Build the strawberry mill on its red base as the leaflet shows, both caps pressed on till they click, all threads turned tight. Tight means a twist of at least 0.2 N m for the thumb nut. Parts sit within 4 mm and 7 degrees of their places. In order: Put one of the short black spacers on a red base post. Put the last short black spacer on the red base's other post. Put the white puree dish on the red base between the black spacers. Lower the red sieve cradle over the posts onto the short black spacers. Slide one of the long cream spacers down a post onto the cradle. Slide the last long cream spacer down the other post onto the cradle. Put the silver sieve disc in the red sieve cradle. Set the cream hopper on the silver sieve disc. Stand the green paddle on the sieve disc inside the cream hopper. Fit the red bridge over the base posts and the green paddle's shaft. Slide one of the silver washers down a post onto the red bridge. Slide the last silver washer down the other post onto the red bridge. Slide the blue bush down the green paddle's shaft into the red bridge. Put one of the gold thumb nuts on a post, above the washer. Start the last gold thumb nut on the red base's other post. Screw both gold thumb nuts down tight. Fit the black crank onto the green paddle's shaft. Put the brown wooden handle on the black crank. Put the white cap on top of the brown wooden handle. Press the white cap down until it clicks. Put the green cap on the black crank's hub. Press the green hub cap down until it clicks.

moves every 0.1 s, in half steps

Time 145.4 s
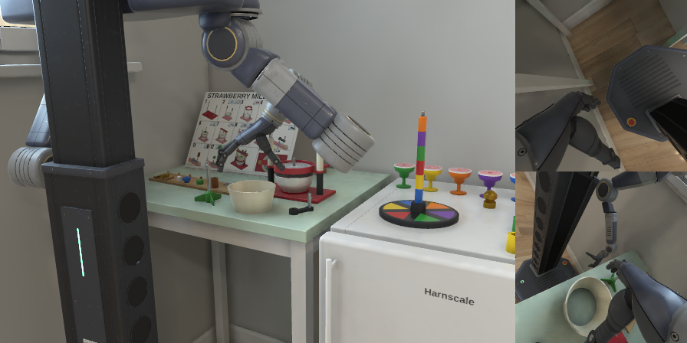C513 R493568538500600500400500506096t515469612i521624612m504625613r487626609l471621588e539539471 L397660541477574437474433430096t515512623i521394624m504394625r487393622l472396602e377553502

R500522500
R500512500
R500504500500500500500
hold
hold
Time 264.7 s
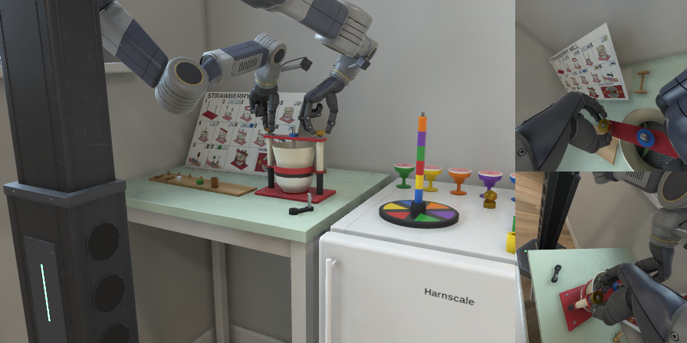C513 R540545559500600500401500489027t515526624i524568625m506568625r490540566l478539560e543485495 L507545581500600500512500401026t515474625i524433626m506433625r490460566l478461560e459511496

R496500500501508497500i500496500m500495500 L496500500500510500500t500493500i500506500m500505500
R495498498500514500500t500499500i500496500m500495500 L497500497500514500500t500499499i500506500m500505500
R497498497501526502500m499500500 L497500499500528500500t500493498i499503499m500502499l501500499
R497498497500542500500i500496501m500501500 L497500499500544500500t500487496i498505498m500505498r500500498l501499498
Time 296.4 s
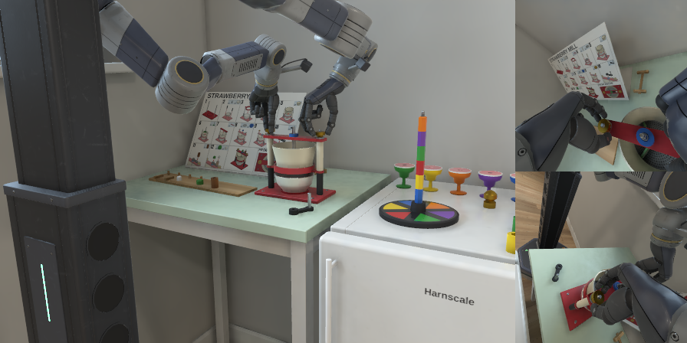C513 R540546559500600500401500489026t516526625i524567626m506567626r490540566l479539559e542485495 L507546581500600500511500401025t515474625i524434626m507433626r490460566l478461560e460511495

R495496498500508500500m500495500 L495500498500508500500
R495496498500514500500t499500500i500493500m500494500 L497498499500514500500t500499500
R495498498500528500500t500502499i500497499m500499499e521510472 L497500499500528500500t500493498i499504498m499503498r500500499l501500499
R497498497502542499500t501509497i499495498m500497498 L497500497500544500500t501486496i498506497m499506497r500500497l501500497e486514493
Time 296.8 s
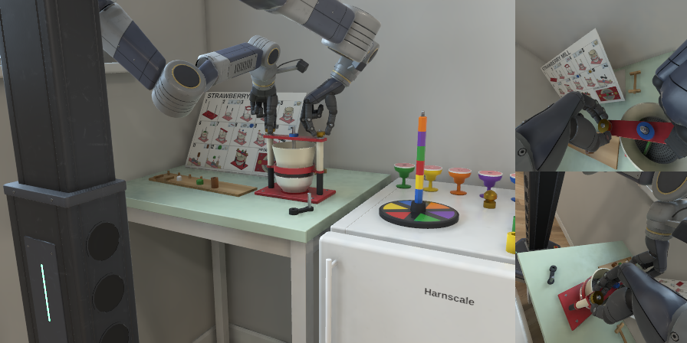C513 R540546559501600499400501505021t514526625i524562626m506563625r490540566l479539559e546487491 L507546581500600500494500400020t515472625i524437626m506436625r490460566l479461559e458513495

R499498498502562499500t502517495i499494497m500495497r500500497l501501498 L497500497499566498500t501484495i498507497m499506497
R499498498500580500500t503521494i498491497m500492497 L497498497499586498500i499509498m500507498r500500497l501500497
R497498499500588500500t503519495r500500497l501501497 L497498499500598500500t500484495m500508497r500500497l501500497
R497498499502592499500i498490497r500500497e515540416 L497498499500602500500t500484495i499511497r500500497
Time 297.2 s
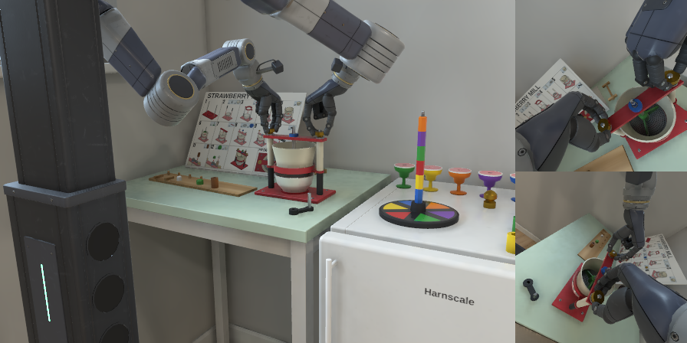C513 R540546559501600499421501562019t515529624i524563626m506563625r490540563l479540557e552497473 L507546581499600499434499425019t516470624i525437626m506436625r490460562l479461555e453517497

R497498497502592499500l500500498 L497498499499604498500i498510497r500500497l500500498
R497498497501592502500t503517495r500500497l500500498 L497498499499604498500r500500497l500500498e510488572
R496498500501592502500 L497498499501602497500
R496498500500590500500r500501497l500501498 L497498499499602498500r500499498l500499498
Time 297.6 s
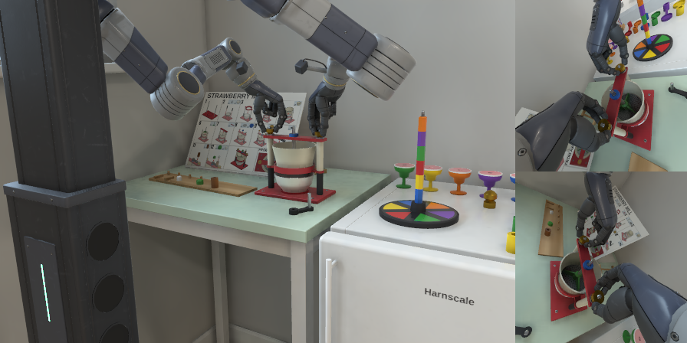C513 R540546559500600500480500598018t515530624i524563626m506563625r490540560l479540554e552504458 L507546581500600500400500493019t515470624i524437626m506437625r491460559l479461553e454516511

R495498498500590500500 L497498499499602498500
R496498500500590500500r500501498l500501498 L497498499499602498500e512446592
R497496499500578500500 L497496499500586500500t500483495r499499499l500499499
R497496499502544499500t504517495r500501498l500501498 L497496497500546500500
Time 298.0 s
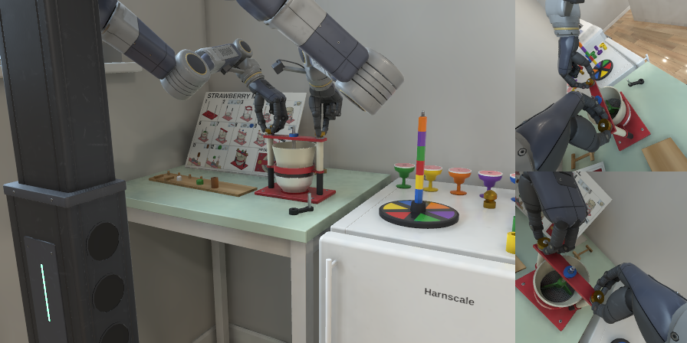C513 R540546559500600500538500592018t515529624i524562626m506563625r490541557l478541552e548510459 L507546581499600500418500557019t515471624i524437626m506437625r490459557l479459551e456506530

hold
Lr500499499l500499499
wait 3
R495494498 L498496496
L498494496
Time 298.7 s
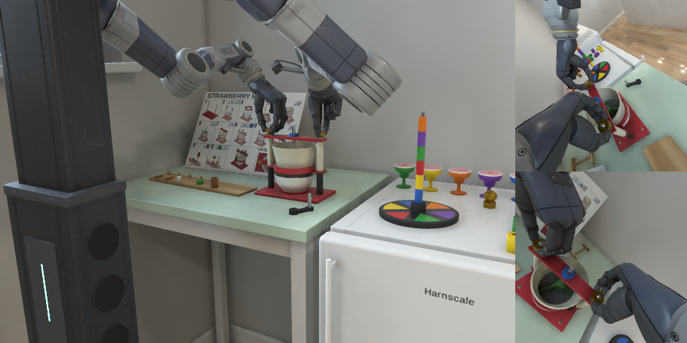C513 R540546559500600501540499592019t515529624i524562626m506563625r490542556l478542551e547510459 L507546581500600500419500558019t515471624i524438626m506437625r490458556l478458551e456505532

hold
hold
R495494498500496500500t502511497i499494498m500495498r500501500 L497494497500496500500t500489497i499505498m500504498
R496494500500490500500t500502500i500499500m500499500r500501500 L497494497500490500500t500498500i500501500m500501500
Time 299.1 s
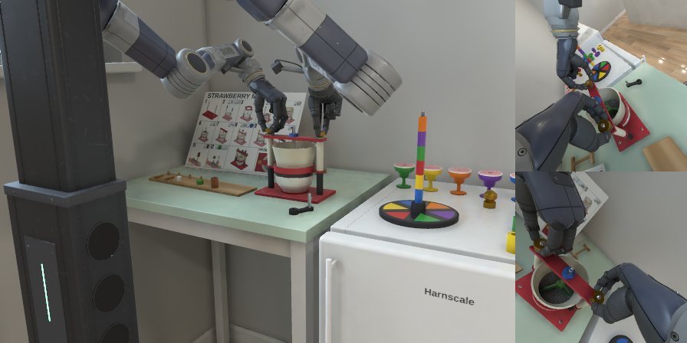C513 R540546559500600500538500592019t515529624i524563626m506563625r490542556l478542551e547510459 L507546581499600499417500556020t515471624i524437626m506437625r490458556l478458551e456506531

R495496498500474500500t500499500i500501500m500501500r500499500 L497496497501476497500t500501500i500499500m500499500
R495496498500458500500t500498500i500503500m500503500r500499500e520478490 L497496497501460497500t500502500i500497500m500498500
R497498497497436499500t500497500i500504500m500504500 L497498497500440500500t501503500i500496500m500496500
R499500498497420499500t500497500i500504500 L497500497499424503500
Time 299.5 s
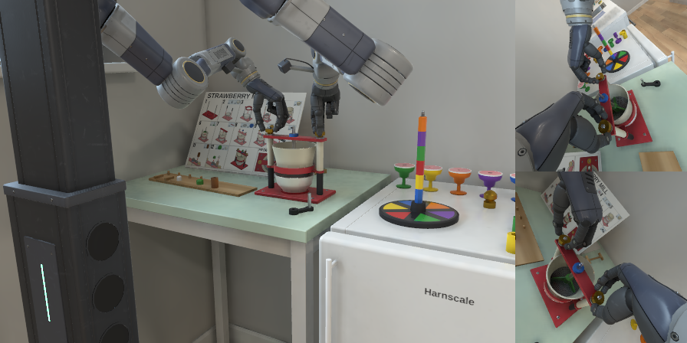C513 R539545559501600499500501600026t515526625i525566626m506567626r490542556l478542551e551506457 L507545580500600500403500523026t515475625i524434626m506434625r490458556l478458551e456511523

R499500498500412500500 L497500499501418502500i500496500r500500501l500500501e495530431
R500498500501410502500i500502500r500498502l500499501 L498500501500418500500t500500499i500498500r500500503l500502504
R500498500501408502500t500501500i499501500r500499506l501498505 L497500499500416500500m500499500r500501504l501503504
R496498500500404500500t500501500r500499505l500499504 L497500499500412500500t500499500r500502507l500501504e492516434
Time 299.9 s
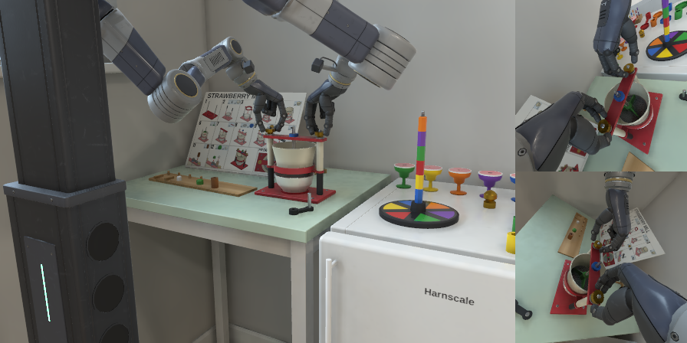C513 R540545559501600499436501577029t515525625i524569626m506568626r490540560l478540554e554500463 L507545580500600500409500459029t515475624i524431626m506432625r490459560l478461554e453517508

R494498500500400500500l500499503 L497500499500408500500r500501505l500500502
R496498500500400500500r500500502l501498503 L497498499500408500500r500501504l500500502
R496498500500404500500r500500502 L497498499500412500500r500500502
R497498499500410500500r500500502l501499502 L497500499501418502500r500500502l501500502
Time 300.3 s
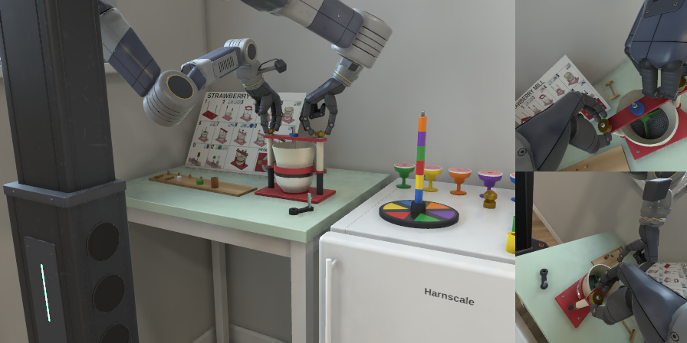C513 R540545559500600500401500513028t515525625i524569626m506568626r491540563l479538557e549490484 L507545580500600499455500411028t515475625i524431626m506432625r490460565l478461557e453517496

R497498497500428500500r500500502l500500501 L497500499501418502500
R497498497500462500500m500500499r500500502 L497498499500414500500l500500502e537460496
Rl500501501 L498496496500424500500
Rt500501499 L498496496501458502500
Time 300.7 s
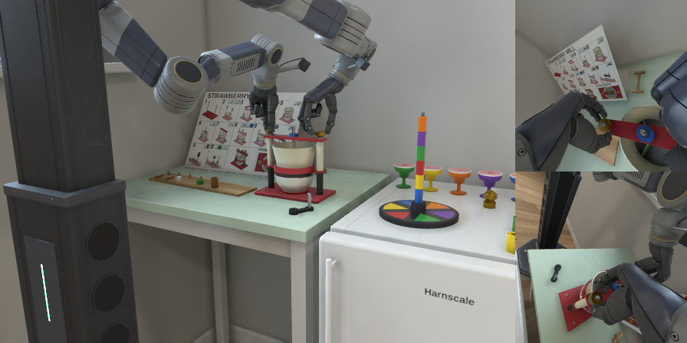C513 R540545560500600500401500488029t515525625i524569626m506568625r491540565l479539559e542485495 L507545580500600500510500401028t515475625i524431626m506432625r490460566l478461559e459511494

R498500496499500498500l500501501 Ll501500501
hold
R495498498r500500501
hold
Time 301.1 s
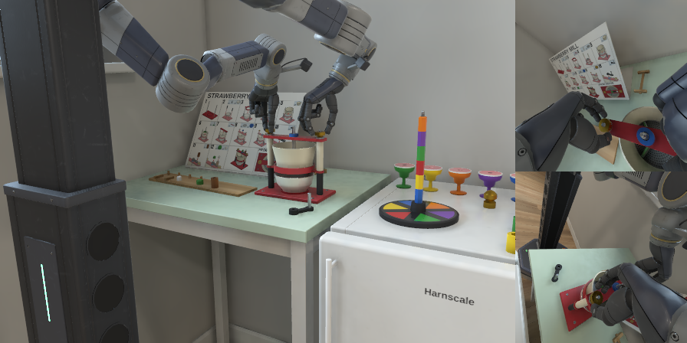C513 R540545560500600500401500488028t515525624i524569626m506568625r491540565l479539559e542484496 L507545580500600500512500401028t515475625i524431626m506432625r490460566l479461559e460510494

hold
hold
hold
L497502499
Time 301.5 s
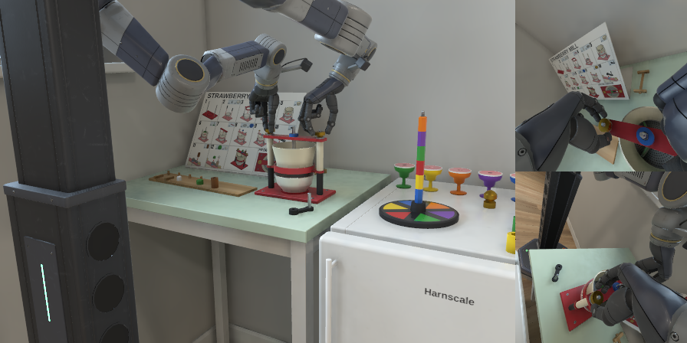C513 R540545559500600500401500488028t515525624i524569626m506568625r491540566l479539559e542484495 L507545580500600500512500401028t515475625i524431626m506432625r490460566l479461559e460510494

R497500497
hold
R497498497
hold
Rt500501500i500496499m500498500 Lt500497500i499504500m500503500
R497498497500502500500t500503500i500493499m500496500 L498498501499500498500t500494500i499506500m500505500
